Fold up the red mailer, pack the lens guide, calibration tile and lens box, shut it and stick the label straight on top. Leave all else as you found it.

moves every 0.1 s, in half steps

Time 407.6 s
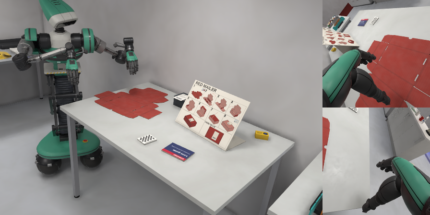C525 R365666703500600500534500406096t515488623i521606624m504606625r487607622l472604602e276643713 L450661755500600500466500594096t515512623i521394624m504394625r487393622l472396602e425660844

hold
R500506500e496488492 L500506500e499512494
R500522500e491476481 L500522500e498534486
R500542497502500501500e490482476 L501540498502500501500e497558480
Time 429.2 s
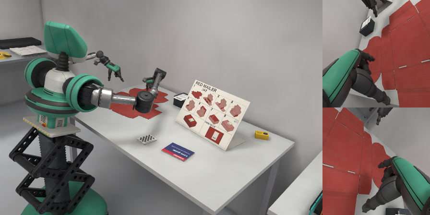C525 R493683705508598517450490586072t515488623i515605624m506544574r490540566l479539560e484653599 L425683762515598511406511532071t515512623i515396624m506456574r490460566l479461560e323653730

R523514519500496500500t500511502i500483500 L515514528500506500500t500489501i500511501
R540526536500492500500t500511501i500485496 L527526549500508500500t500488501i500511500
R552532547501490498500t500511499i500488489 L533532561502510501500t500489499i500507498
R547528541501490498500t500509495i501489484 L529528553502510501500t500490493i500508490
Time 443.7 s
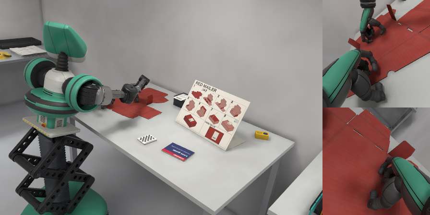C525 R459715735502600498429502570029t516516607i516576607m506544574r490540566l479539560e459660642 L420711701516597518439524425018t516483607i523444600m506456574r490460566l479461560e328673724

Li499508492
R502534497i498505505 Li499507492
Li499507492
Li499506491
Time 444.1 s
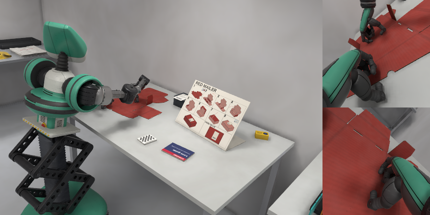C525 R459715735502600499429502570029t516516607i516576607m506544574r490540566l479539560e459660642 L420711701516597518439524425013t516483607i521454590m506456574r490460566l479461560e328673724

Li499505491
Rt502500500i499506505 Li499504491
L503502507i500504491
L504504508i500503491
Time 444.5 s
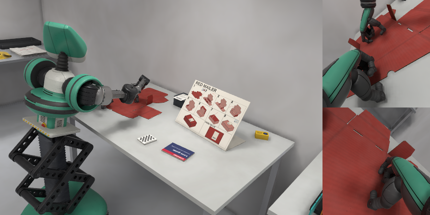C525 R459715735501600499429502570029t516516607i516576607m506544574r490540566l479539560e459660642 L420711701516597518439524425010t516483607i520460578m506456574r490460566l479461560e328673725

Ri498507505 L504504508i500502491
Li500501492
Li500499494
Li500498496
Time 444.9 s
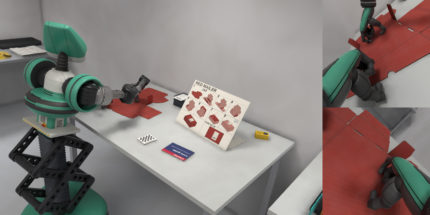C525 R460715735501600499429502570029t516517607i516577607m506544574r490540566l479539560e459660642 L421711701516597518439524425009t516483607i520462567m506456574r490460566l479461560e327673725

L502504504i500497497
Ri498508506 L502508504i500497497
L502512504
L504514505
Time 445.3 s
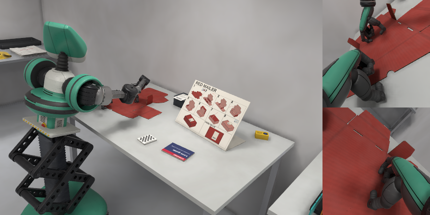C525 R459715735501600499429501570029t516517607i516577607m506544574r490540566l479539560e459660642 L421712701516597518439524425011t516483607i520458564m506456574r490460566l479461560e327673724

L504514505
L502514504500500503500
Rt502499501i498509506 L502512504
L502502504500500500500
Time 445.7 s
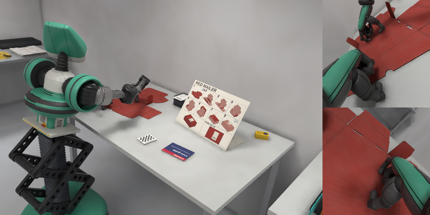C525 R459714735501600499429501570029t516517607i516577607m506544574r490540566l479539560e459660642 L421713701515597519438524425011t516483606i520458563m506456574r490460566l479461560e328674724

hold
R501534498495500496500i498510505
hold
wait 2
Ri498511505 L502504504499500502500
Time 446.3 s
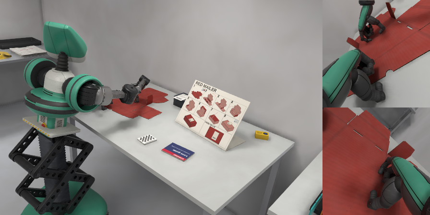C525 R459714735501600499429501570029t516517607i516577607m506544574r490540566l479539560e460661641 L421713702516597519439525425011t516483607i520458563m506456574r490460566l479461560e327674724

hold
L502506504
Rt501499500
hold
Ri498512505
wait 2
L503504507
Rt502498500 L506504509
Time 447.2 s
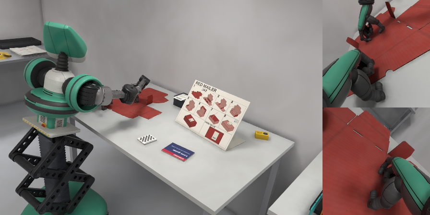C525 R460714735501600499429501570029t516517607i516577607m506544574r490540566l479539560e460661641 L421713702515597518438524425011t516483606i520458563m506456574r490460566l479461560e327674724

L508506513
L509506514
Ri498513505 L509504514
R501536498i497513505 L509504514
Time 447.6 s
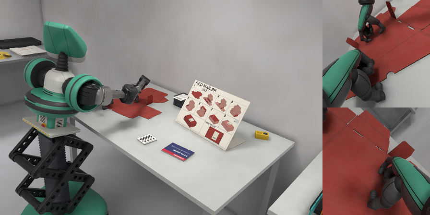C525 R460714735501600499429501570029t516517607i516577607m506544574r490540566l479539560e460661641 L422713703515597518438524425011t516483607i520458563m506456574r490460566l479461560e328673724

L509504514
L509504514
L511506515
L502504504500500500500
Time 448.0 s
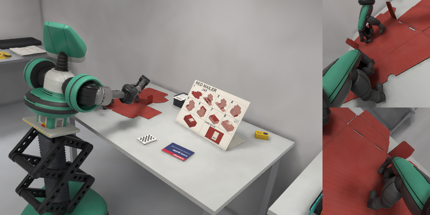C525 R460714735501600500429501570029t516517607i516577607m506544574r490540566l479539560e460661641 L423713704515597518438524425013t516485607i520458563m506456574r490460566l479461560e328673724

hold
Ri497513505
hold
hold
Rt500498501 L507504510
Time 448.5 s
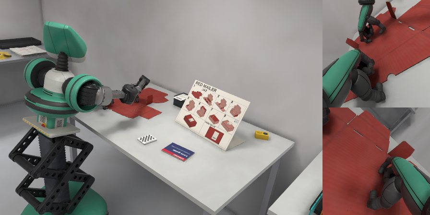C525 R460714735501600500429501570029t517517607i516577607m506544574r490540566l479539560e460661641 L423713704515597518438524425012t516484607i520458563m506456574r490460566l479461560e328673724

L509504514
L512504518
L512504521
Rt501497500 L512498521
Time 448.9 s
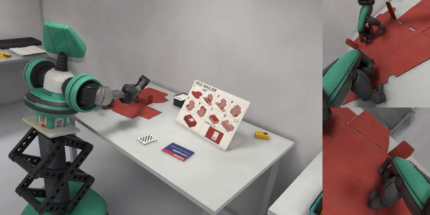C525 R460714735501600500429501570029t516517607i516578607m506544574r490540566l479539560e460661641 L423713705515597518438523425015t517487608i520458563m506456574r490460566l479461560e328673724

L512494518
L512488518
L513480517
L513476519
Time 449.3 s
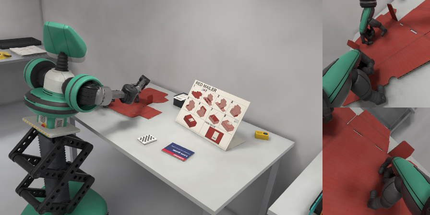C525 R460714735501600500429501570029t516517607i516578607m506544574r490540566l479539560e460661641 L424710705515597518438523425017t517489609i520458563m506456574r490460566l479461560e328672725

L515476521
L515476523
L517476524e508484506
Ri498512505 L520476527e510482507
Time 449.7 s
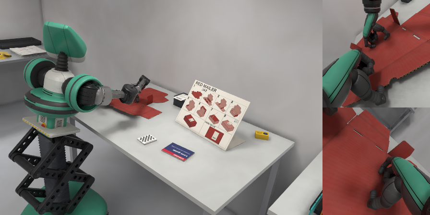C525 R460714735501600500429501571029t516517607i516578607m506544574r490540566l479539560e459661641 L425705707515597518438523425018t517490609i520458563m506456574r490460566l479461560e329670725

R498538496t501497500 L522478531
Rt500498500 L522484531
Rt500498500 L518482523
R500538497i498510505 L516484522
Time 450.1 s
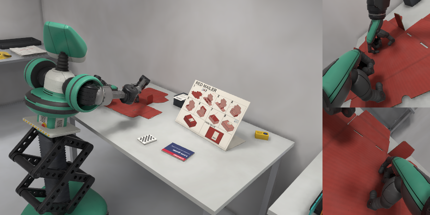C525 R460714735501600500429501570031t516516607i516579607m506544574r490540566l479539560e460661641 L429700712515597519438524425011t516483607i520458563m506456574r490460566l479461560e331668726

L517490524
L522492528
Ri498510505 L525496530
Ri498509505 L525512533
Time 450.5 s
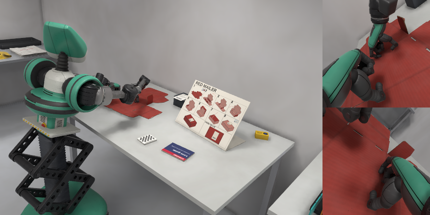C525 R460714735501600500429501571031t516516607i516579607m506544574r490540566l479539560e460661641 L433698717515597519438524425011t516483607i520458563m506456574r490460566l479461560e333667727

Rt500499500 L524528535
L522530531
L522524528e507500500
L520526527
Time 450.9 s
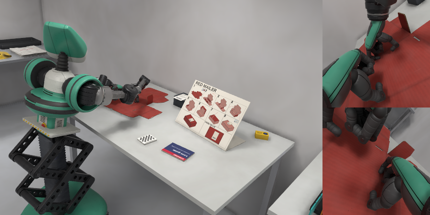C525 R460714735501600500429501571031t516516607i516579607m506544574r490540566l479539560e460661641 L438704723515597519438524425011t516483607i520458563m506456574r490460566l479461560e334668726

Ri498508505 L517530524
R498536496t499499500 L513532519
L511528515
Rt499500500 L506520509
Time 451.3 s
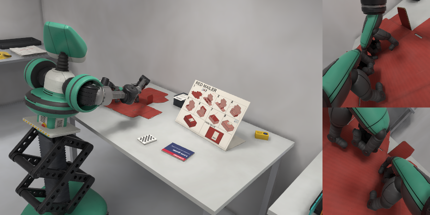C525 R460714735501600500429501571031t516516607i516579608m506544574r490540566l479539560e460661641 L440709726515597519438524425011t516483607i520458563m506456574r490460566l479461560e336669726

Ri498508505
Rt500502500i500500502 L500494503
Rt500505500i500496500m500500497r500500497l500501498 L498480499
Rt500506499i501494499l501500497 L491468491
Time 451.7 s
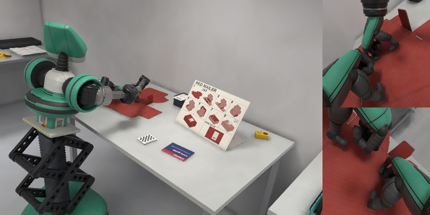C525 R460715735501600499429502571029t516517607i516578607m506544573r490540565l478539558e460661641 L440706725515597519438524425011t516483607i520458563m506456574r490460566l479461560e335669726

Rm500500497r500500497l501501497 L486462485
R500534497t500503500i500497501m500500497r500500497l501501498 L479464475e491484506
Rt501501500m500500497r500500497l500500498 L473472466e489486505
Rt501500501i500501502m500500497l500500498 L468486459e488494503
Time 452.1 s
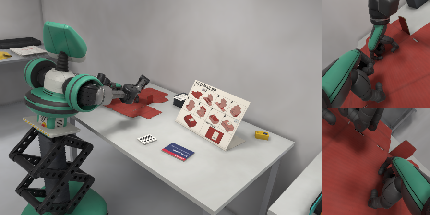C525 R460715735502600498429503570025t515519606i517574605m506544569r490540561l479540555e459660641 L434699718516597519438525425011t516483607i520458563m506456574r490460566l479461560e333666727

R498534499t501499501m500500499r500501499l500500499 L464500462
Ri500502502m500500501r500501500l500500501 L458508480499504502500
Rm500500502r500501502 L452512505499510502500
Ri499502502m500500502r500500502l500500502 L435516529500516500500
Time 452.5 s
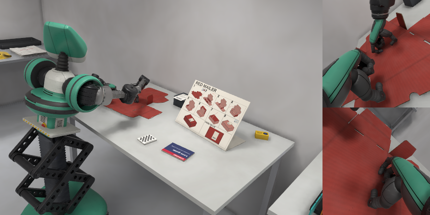C525 R460715735503600498429503570025t515519606i517574605m506544569r490541562l479540556e459660642 L424700715516597518435524428011t516483607i520458563m506456574r490460566l479461560e326666727

Rm500500502r500500502 L417522544502520497500
Rt500498501m500500502l500500502 L412524557505524494500
Rr500500501 L417526564507524490500e356448461
Rm500500501r500499501 L438522556507520490500e392450462
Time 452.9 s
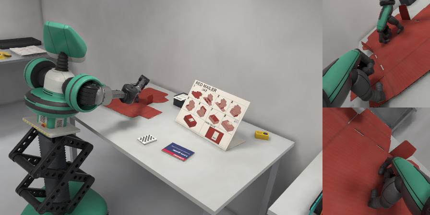C525 R460715735503600498429503571025t515519606i517574605m506544572r490541563l478540558e459660642 L407704726524595519426531441011t516483607i520458563m506456574r490460566l479461560e296659722

Rm500500501 L457518543505514494500
Ri499503502r500500501 L480512525502508497500
R501534498
hold
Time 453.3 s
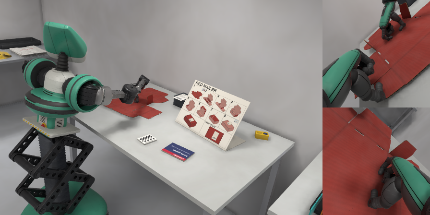C525 R460715735503600498429503570025t515519606i517574605m506544572r490541565l478540558e460660642 L403706730528594520424534445011t516483607i520458563m506456574r490460566l479461560e287654718

Rt501498501
L503502502
Rm500500501l501499501 L506500485498494503500
L513498465496490505500
L529500442494484505500
